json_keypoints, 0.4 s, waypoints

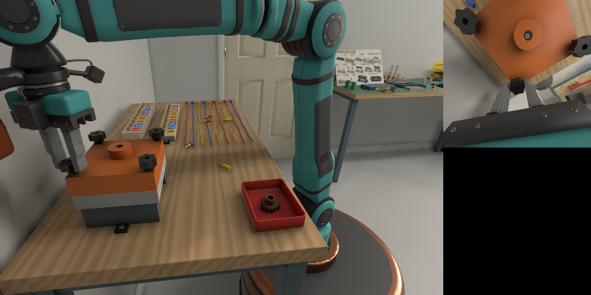R 584 420 145, 0 0 -100, -99 10 0, 30. Camera 273 731 349, 14 -88 -45, -99 -15 -1
{"arm": {"points": [583.5, 419.9, 265.4, 608.6, 417.5, 145.5, 558.9, 422.6, 145.4]}}

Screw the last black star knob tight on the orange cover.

{"arm": {"points": [583.2, 419.7, 265.4, 615.1, 426.2, 145.4, 551.5, 413.3, 145.4]}}
